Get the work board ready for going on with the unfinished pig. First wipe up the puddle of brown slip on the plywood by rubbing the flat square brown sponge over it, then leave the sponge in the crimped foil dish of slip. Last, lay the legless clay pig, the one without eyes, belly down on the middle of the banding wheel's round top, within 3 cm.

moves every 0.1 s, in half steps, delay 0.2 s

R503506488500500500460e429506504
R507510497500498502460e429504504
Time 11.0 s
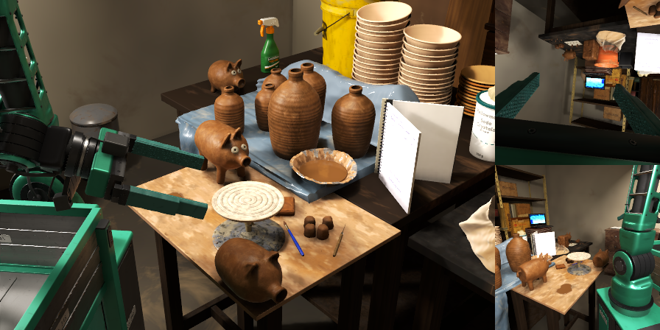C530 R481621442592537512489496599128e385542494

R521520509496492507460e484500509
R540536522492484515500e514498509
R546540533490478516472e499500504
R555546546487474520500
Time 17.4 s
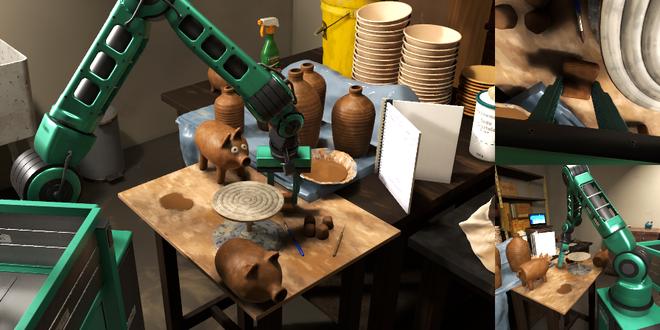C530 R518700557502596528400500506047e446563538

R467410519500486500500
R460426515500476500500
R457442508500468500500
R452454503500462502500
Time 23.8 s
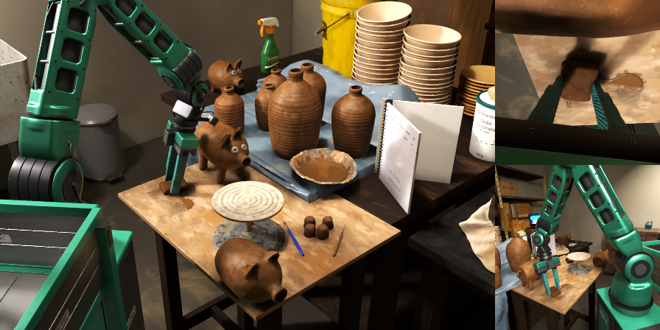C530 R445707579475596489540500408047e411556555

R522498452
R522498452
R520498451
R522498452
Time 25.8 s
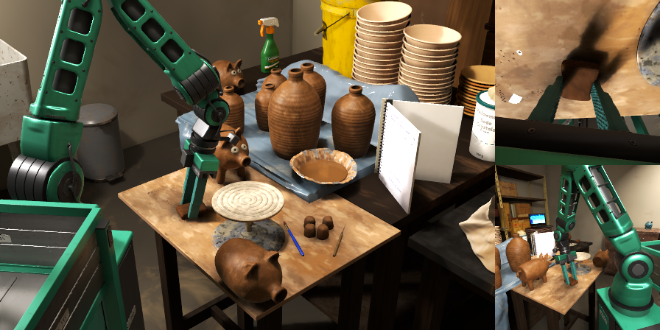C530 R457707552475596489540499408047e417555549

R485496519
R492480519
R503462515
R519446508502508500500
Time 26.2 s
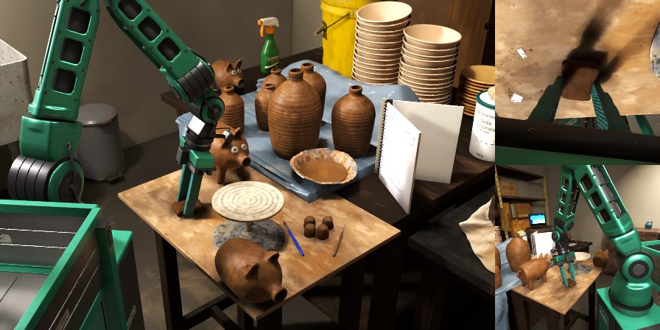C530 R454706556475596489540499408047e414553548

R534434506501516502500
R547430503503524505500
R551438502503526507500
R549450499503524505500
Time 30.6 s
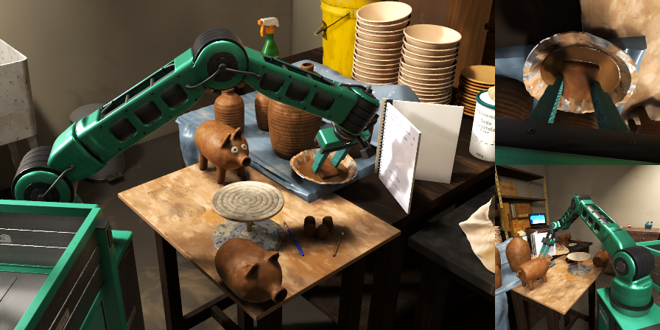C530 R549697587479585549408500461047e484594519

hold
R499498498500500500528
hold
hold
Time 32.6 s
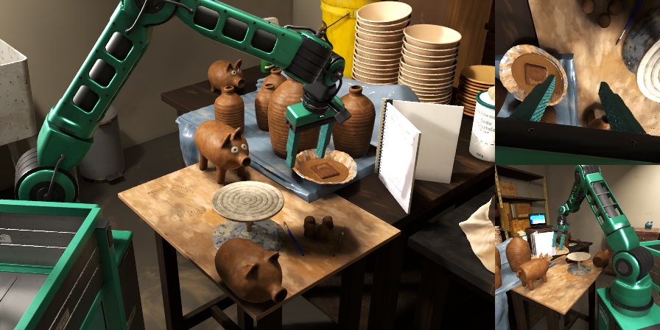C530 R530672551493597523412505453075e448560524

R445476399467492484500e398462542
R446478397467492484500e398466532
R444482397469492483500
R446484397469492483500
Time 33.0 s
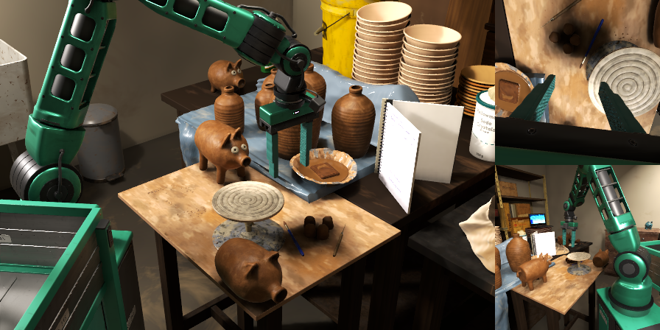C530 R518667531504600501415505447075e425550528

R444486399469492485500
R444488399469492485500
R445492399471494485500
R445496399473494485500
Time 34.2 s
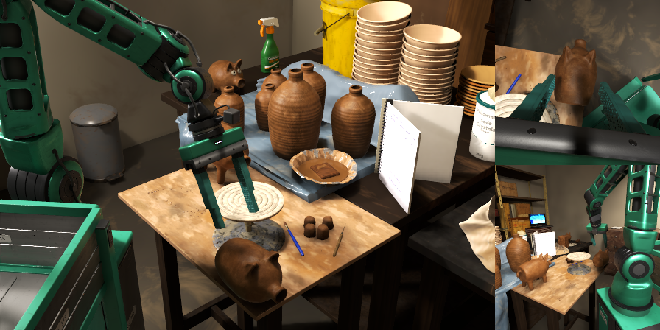C530 R492667484529589464422500437075e393542495

hold
R504510493500500500540
R509524486500500500540
R515542481500500500540
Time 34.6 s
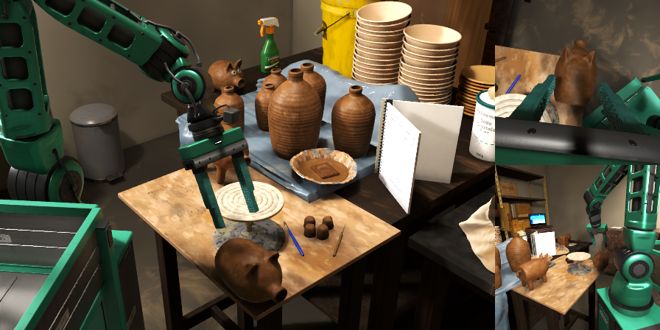C530 R492668484530588463422500437075e394542496

R518554475500502500540
R516562477502502500540
R513568480502500500512
R509572488
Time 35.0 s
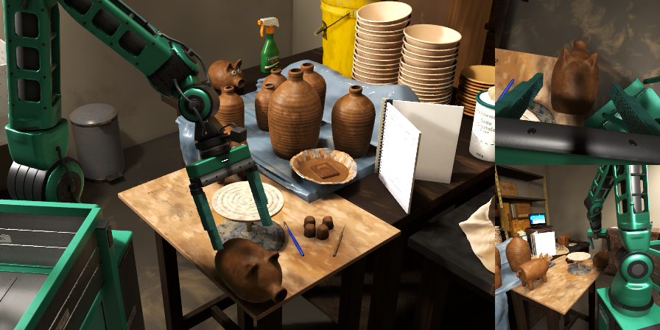C530 R496679480529588463422500438115e405543516

R506574493
R501564494
R501552496
R500540498
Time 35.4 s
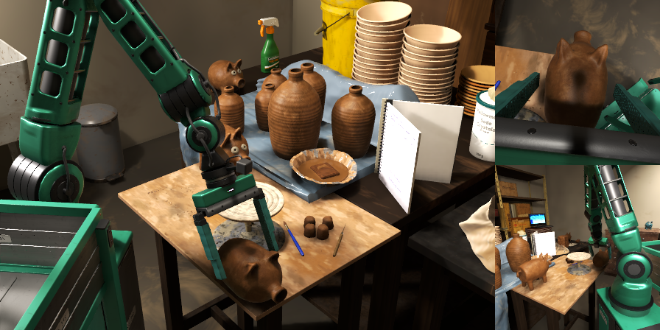C530 R497695478529588463422500438128e422550533

R500530500
R499512498
hold
hold
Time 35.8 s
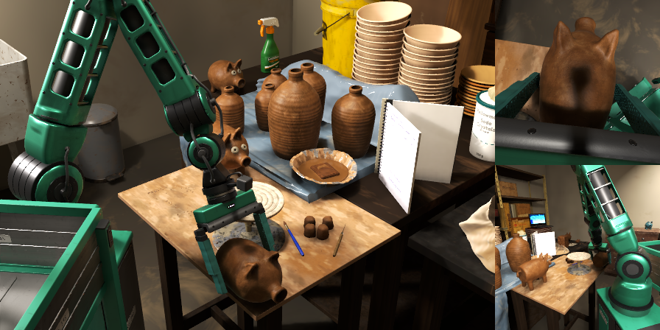C530 R497701478529588463422500437128e430554537

R500500498
R500500498500500500468
hold
hold
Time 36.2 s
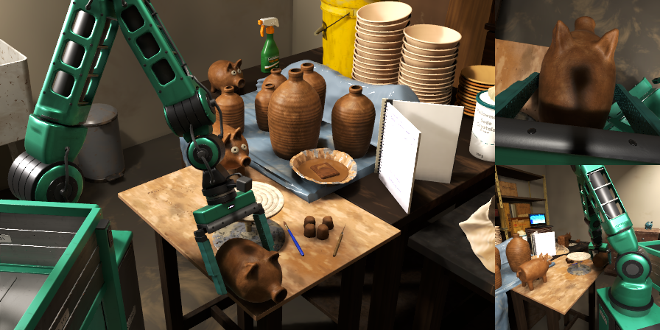C530 R497701478529588463422500437128e430554537

hold
hold
hold
R499498498
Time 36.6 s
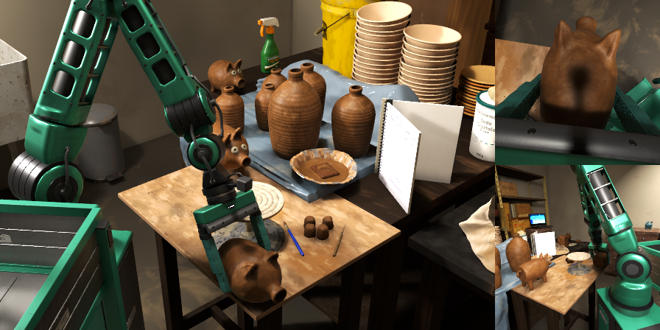C530 R497701478529588463422500437108e430554537

R499484498
R501470496
R501458496
R500448498
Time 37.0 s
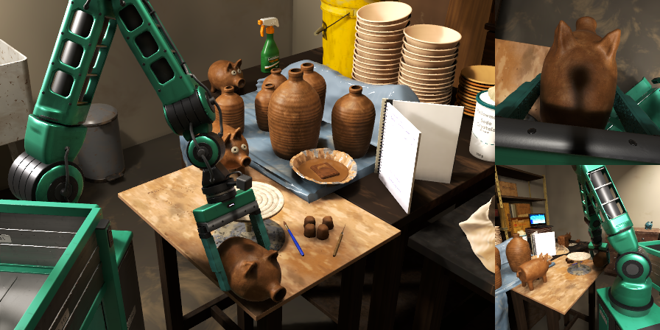C530 R497699478529589464422500437108e427553535

R500432498
R502422499
R500418500
R501416506
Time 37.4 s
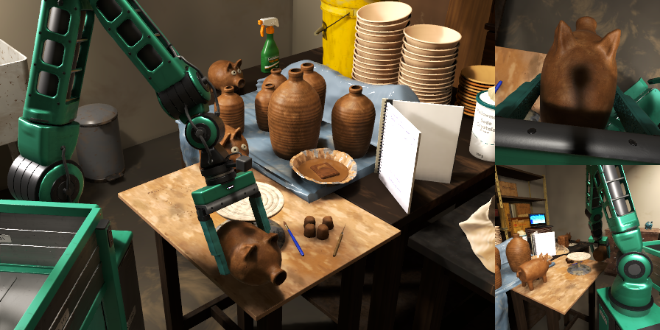C530 R497685478529589464422500437108e412546524

R499420522
R500432543
R499454566
R499474582
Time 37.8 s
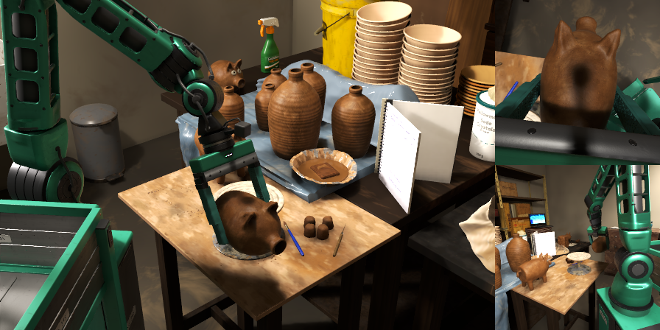C530 R496670483529589464422500438108e398542505

R497488592
R498494590
R497496594
R496496589
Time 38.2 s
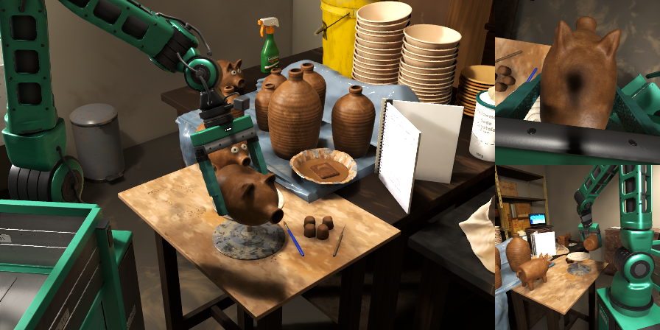C530 R496666502529588463422500438108e398542507

R497496585
R497496582
R496496561
R498496536
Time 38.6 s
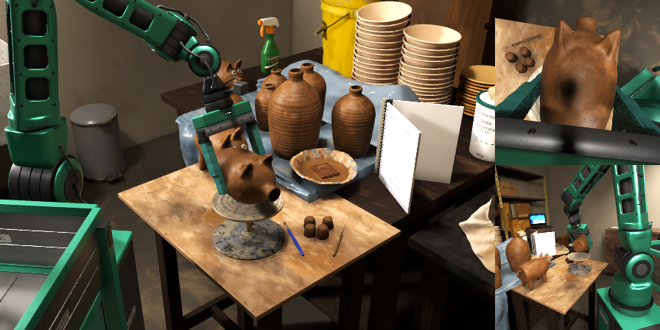C530 R495667521529588463422500438108e399543517

R500496518
hold
hold
hold
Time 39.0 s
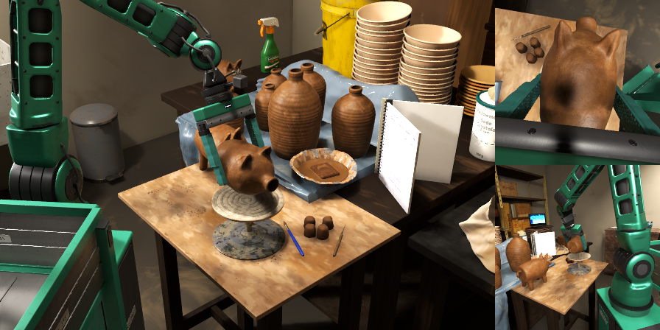C530 R495667527529588463422500437108e399543520

R499510496499500498500
R499524496e507510557
R499524498e507510557
R499516498e509510549
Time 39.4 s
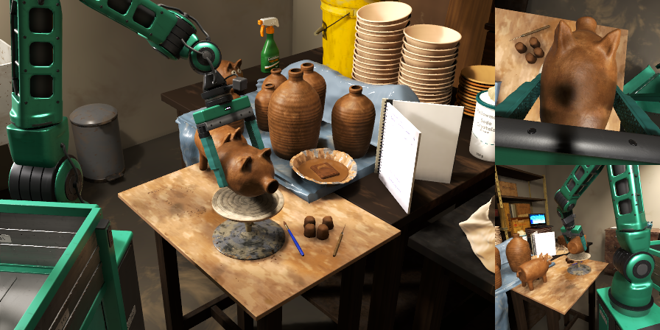C530 R495670526530588463422500437108e400544522

R499514496e508510545
R499512496
hold
R498498500
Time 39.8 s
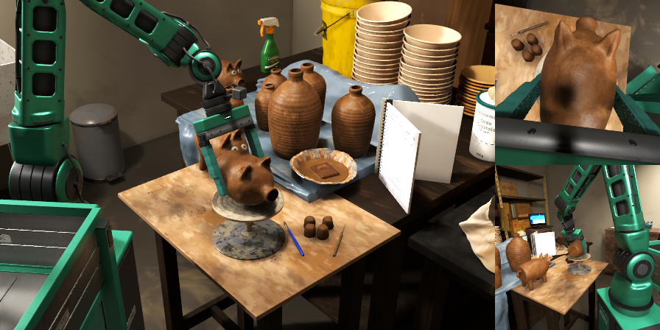C530 R495674526530588463422500437108e401544527

hold
hold
hold
R499496498
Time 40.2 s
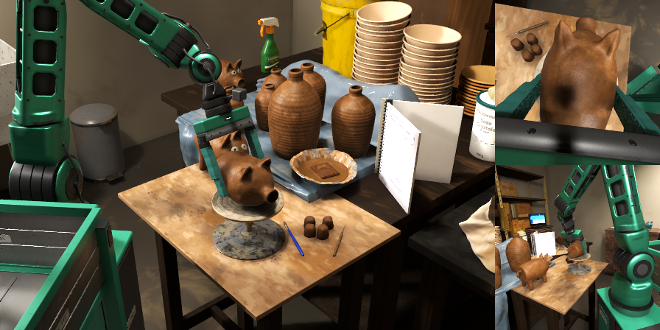C530 R495674526530588463422500437108e401544527

hold
hold
hold
R499496498
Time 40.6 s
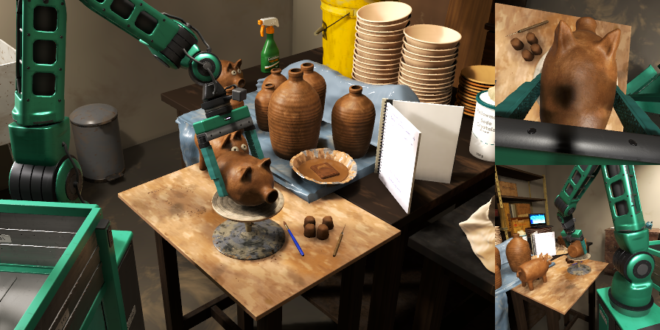C530 R495674526530588463422500437108e401544526

hold
hold
hold
R500496498500500500520
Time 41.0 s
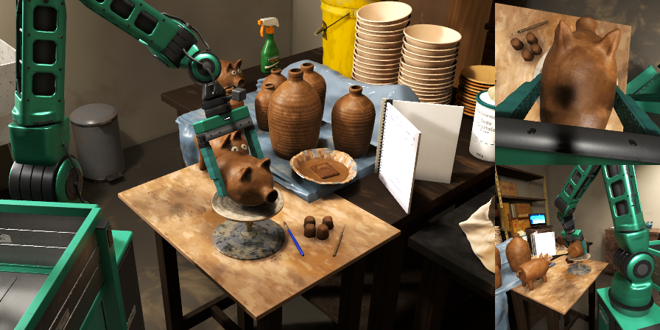C530 R495674526530588463422500437108e401544526

R500498498
hold
hold
hold
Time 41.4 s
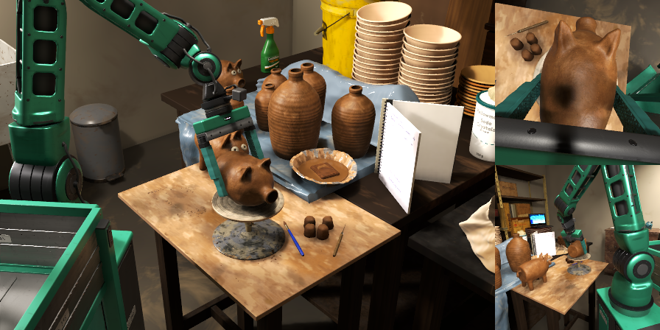C530 R495674526530588463422500437128e401544527

R498488500
R496470501
R494444507
R491420510
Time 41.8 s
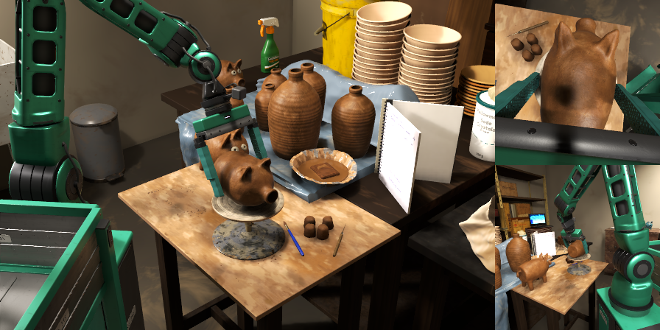C530 R494671527530588463422500437128e400544524

R487408511
R485402513
R487404513500500500500
R487410513
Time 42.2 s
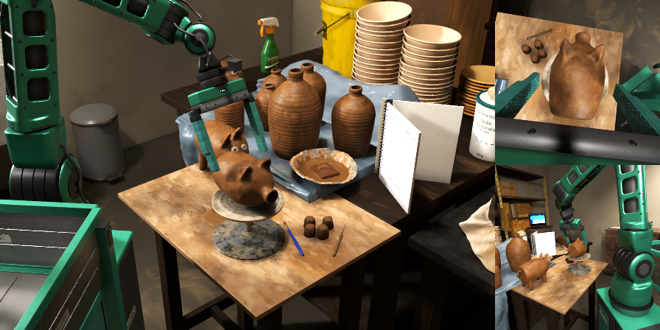C530 R492653530530588463422500437128e396542509

R489426512
R492450508
R495474503
hold
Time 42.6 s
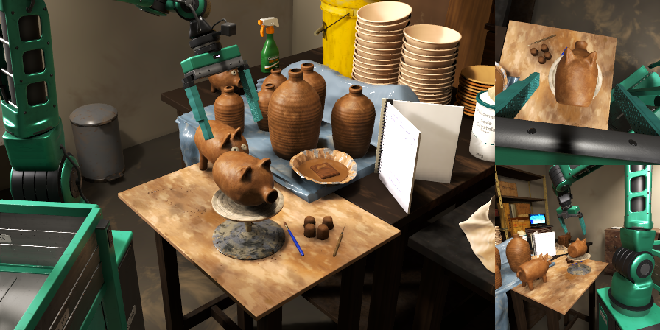C530 R490638533530588464422501437128e396542503

R500496498
hold
hold
hold
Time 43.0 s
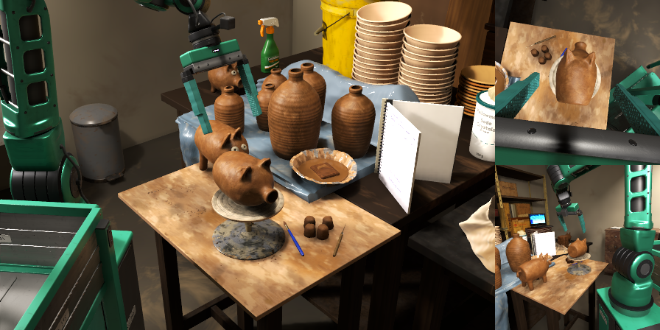C530 R490637533530588463422500437128e395542504

hold
hold
hold
hold
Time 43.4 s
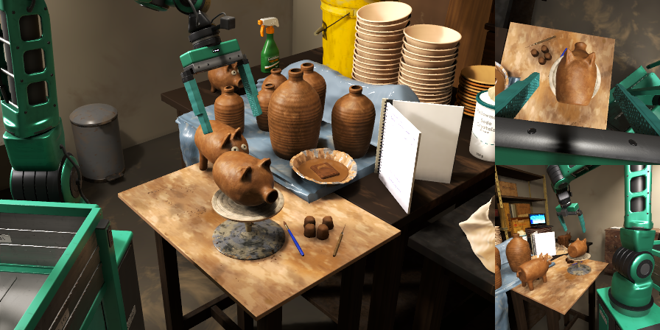C530 R490637533530588463422500437128e396542504

hold
hold
hold
hold
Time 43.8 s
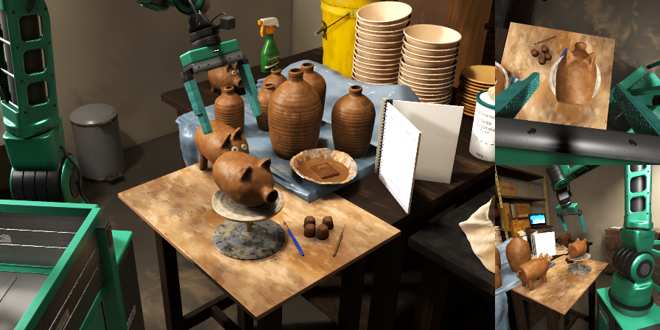C530 R490637533530588463422500437128e396542504

hold
hold
hold
hold
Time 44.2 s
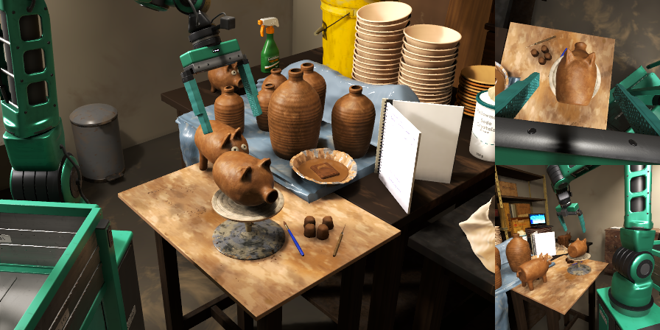C530 R490637533530588463422500437128e396542504

done
